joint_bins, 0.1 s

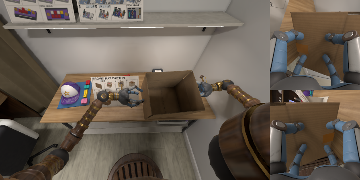R joints 89 67 -102 69 141 -87 96, 544 -529 219, 19 92 -34, -48 -22 -85, 97, tips 0 -57 178, 60 0 179, 0 60 179, -55 -1 179. L joints 54 27 -87 105 81 -57 149, 574 -140 217, 6 -94 -35, 44 -29 85, 92, tips 0 53 177, 58 0 179, 0 -58 179, -53 -2 178. Torso joints 449. Base. Camera 108 -18 907, 61 -11 -78, -18 -98 0

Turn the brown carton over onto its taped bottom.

119 130 123 118 124 126 141 134 128 127 128 128 128 128 128 128 128 127 128 128 119 133 131 118 130 123 143 128 128 128 128 128 128 128 128 128 128 128 128 128 127 128 128 128
